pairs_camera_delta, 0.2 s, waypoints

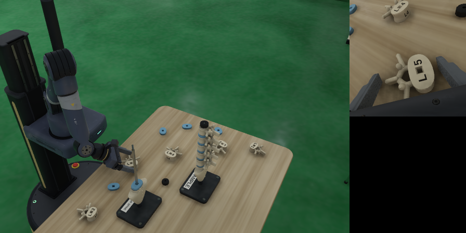R -185 191 1462, 76 33 57, 29 61 -74, 98. Base. Camera 1089, 0 -77 -63

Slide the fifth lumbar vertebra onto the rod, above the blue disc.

position x=-1 y=+0 z=-1 grip=-27 | base forward=+0 left=+0 turn_left=+0.0
